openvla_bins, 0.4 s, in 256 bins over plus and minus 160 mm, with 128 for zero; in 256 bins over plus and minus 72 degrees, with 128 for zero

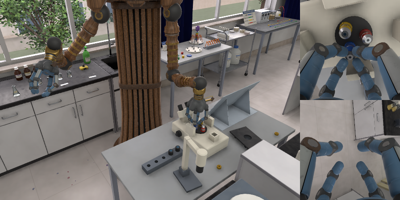R -584 -42 1247, -17 96 -21, -98 -16 9, 50, tips 0 -35 179, 35 0 179, 0 35 179, -35 0 179. L 301 140 1529, 2 85 52, 93 18 -33, 20, tips 0 20 178, 19 0 177, 0 -20 177, -20 1 177. Base. Camera 1073, -2 -85 -52

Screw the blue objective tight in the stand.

128 128 128 128 128 128 65 128 128 128 128 128 128 128 128 128 128 128 128 128 127 128 127 66 89 31 128 129 129 129 128 130 128 128 130 127 127 129 128 128 128
